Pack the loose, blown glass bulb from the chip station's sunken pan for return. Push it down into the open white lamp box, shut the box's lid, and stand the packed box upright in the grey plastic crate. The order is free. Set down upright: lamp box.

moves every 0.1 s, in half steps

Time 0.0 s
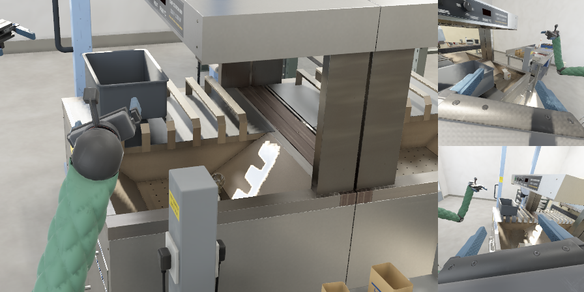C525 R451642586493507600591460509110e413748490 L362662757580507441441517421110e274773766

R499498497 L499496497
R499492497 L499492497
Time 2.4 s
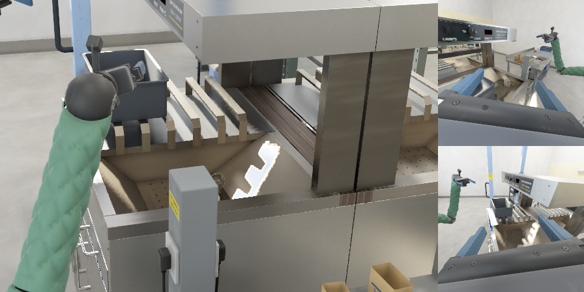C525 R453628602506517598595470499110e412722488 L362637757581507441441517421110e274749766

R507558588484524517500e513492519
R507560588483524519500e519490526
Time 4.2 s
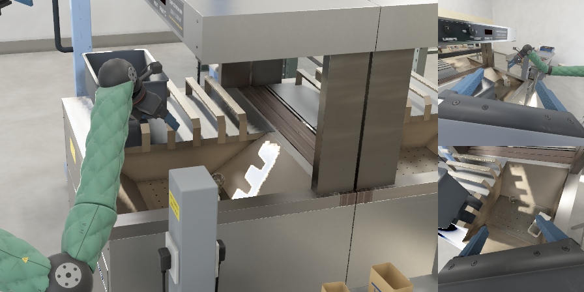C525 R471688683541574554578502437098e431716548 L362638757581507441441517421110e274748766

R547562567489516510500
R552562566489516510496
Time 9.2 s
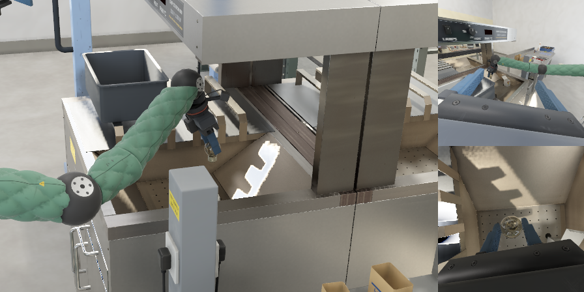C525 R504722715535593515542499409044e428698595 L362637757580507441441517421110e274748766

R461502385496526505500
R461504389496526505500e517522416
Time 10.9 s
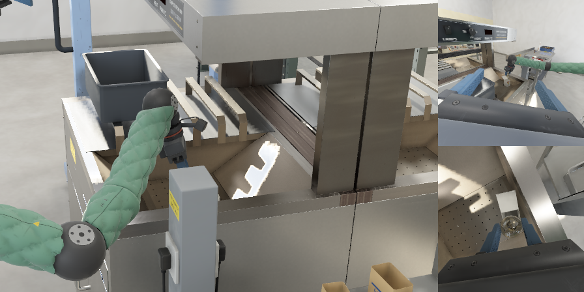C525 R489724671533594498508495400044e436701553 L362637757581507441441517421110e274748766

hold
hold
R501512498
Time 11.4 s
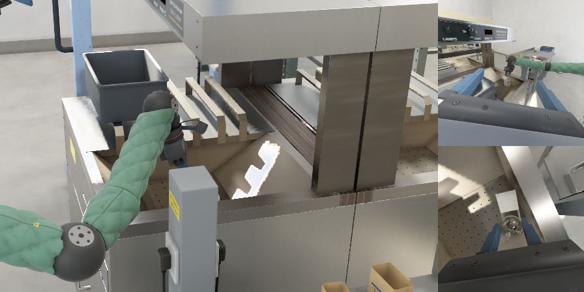C525 R489727671533594497507495400044e436703553 L362637757581507441441517421110e274748766

R506556496
R502558496
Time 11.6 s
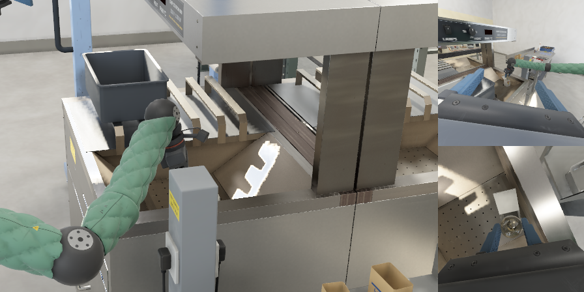C525 R490733671533594497507495400044e435705553 L362638757581507441441517421110e274748766

R499550497
R496538498
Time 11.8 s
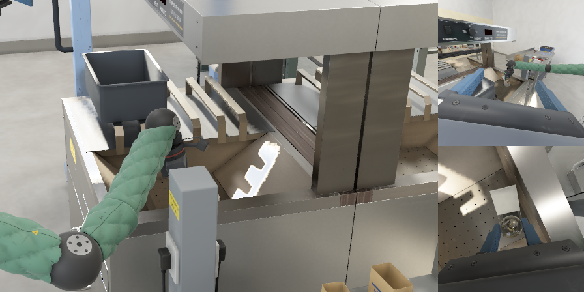C525 R490737671533594497507495400044e434708553 L362637757581507441441517421110e274748766

R499522497500500500524
R499510497
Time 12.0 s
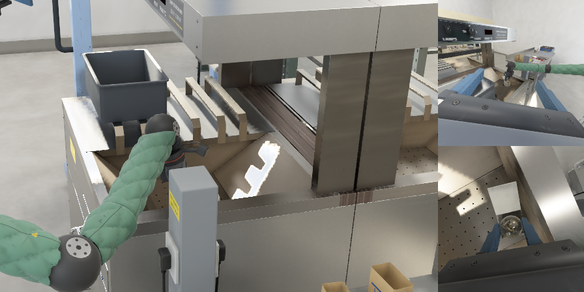C525 R490741671533594497507494400044e434709553 L362637757581507441441517421110e274748766

hold
hold
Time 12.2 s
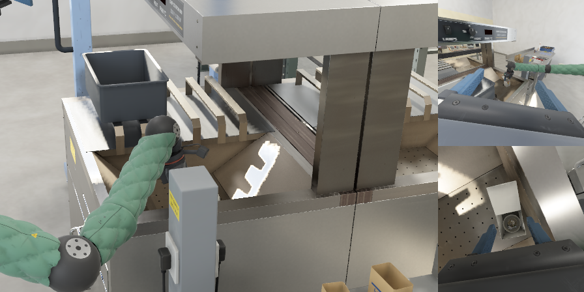C525 R490742670533594497507494400065e434709553 L362637757581507441441517421110e274748766

hold
hold
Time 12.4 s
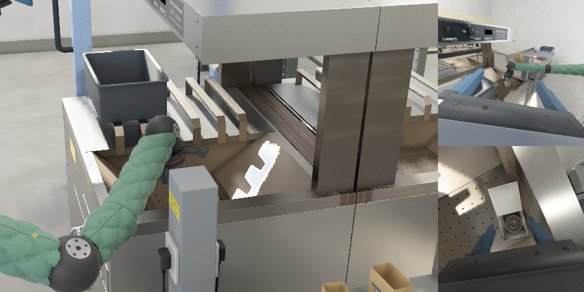C525 R490742671533594497507494400068e434709553 L362637757581507441441517421110e274748766

R499512497
R502528496501498503500
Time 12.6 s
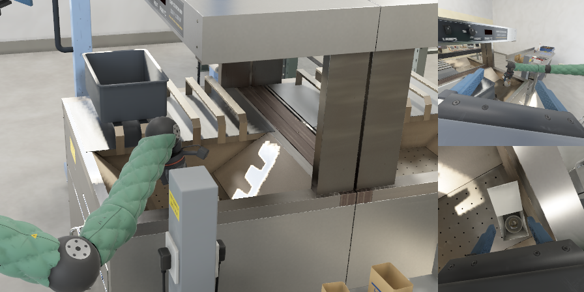C525 R490743671533594497507495400068e434709553 L362637757581507441441517421110e274748766

R502536496501496503500
R503526497501496503500
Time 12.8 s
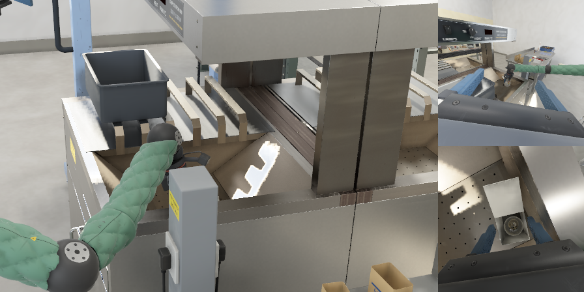C525 R491748670532595498509495401068e433711552 L362638757581507441441517421110e274748766

R501514498
R499502497
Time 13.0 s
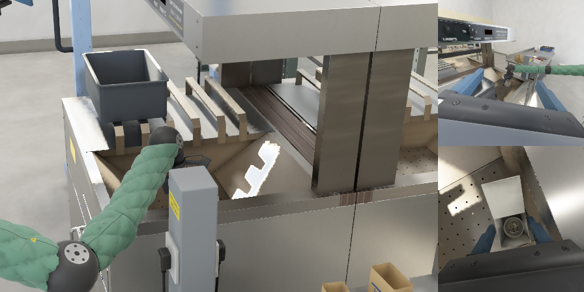C525 R491749670531595498509495401068e433712552 L362637757581507441441517421110e274748766

hold
R499496497500500500484
hold
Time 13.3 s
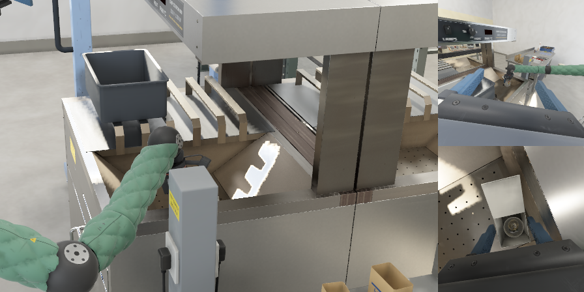C525 R491749670531595498509495401068e433712552 L362637757581507441441517421110e274748766

hold
hold
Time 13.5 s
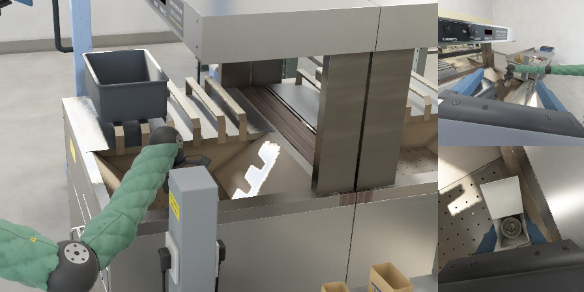C525 R491749670531595498509495401056e433712552 L362637757581507441441517421110e274748766

hold
R497498497500500500496
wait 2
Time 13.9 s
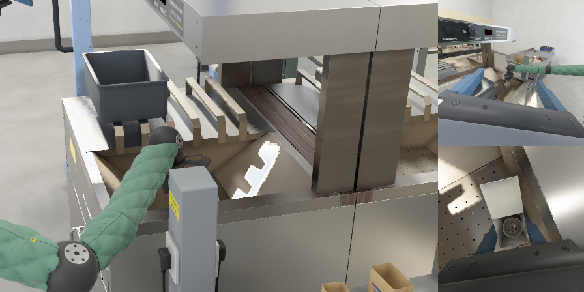C525 R491749670531595498509495401055e433712552 L362637757581507441441517421110e274748766

hold
R498482499
R498462499
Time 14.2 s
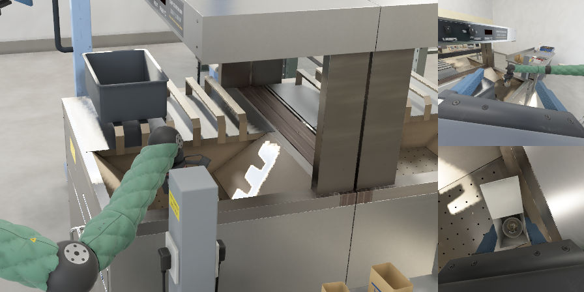C525 R491749670531595498509495401055e433712552 L362637757581507441441517421110e274748766

R495434502
R489418506500498500500
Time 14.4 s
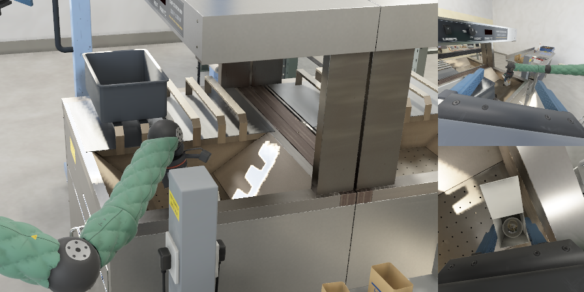C525 R491743671531595498509495401055e434709552 L362638757581507441441517421110e274748766

R476402516500496500500
R463400525502496501500
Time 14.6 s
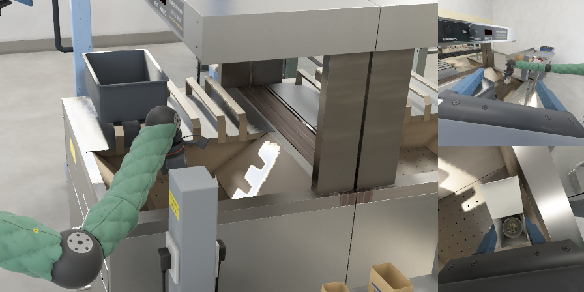C525 R490736671531595498510495401055e435705554 L362637757581507441441517421110e274748766

R452402536502494501500
R444408543502492501500e514444539
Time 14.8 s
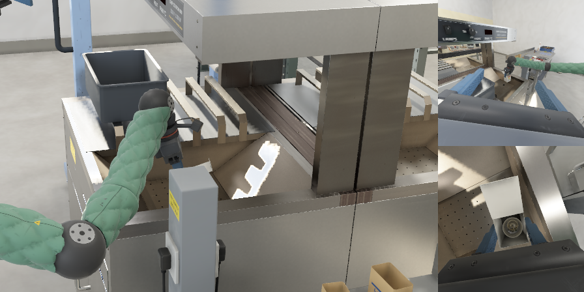C525 R485726675531595500512496401055e436701557 L362637757581507441441517421110e274748766

R439416545502492501500e514438539
R437414544502492501500e514430539
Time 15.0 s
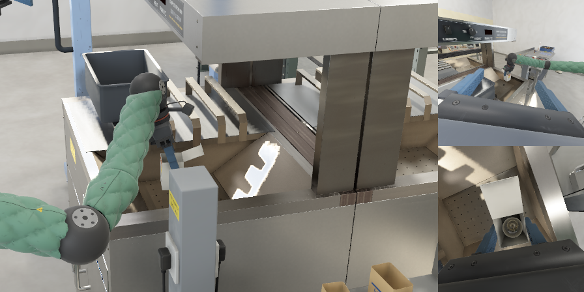C525 R478715681531595501516496401055e438694559 L362637757580507441441517421110e274748766

R435416548502492501500e513420541
R435414548502492501500e513402541
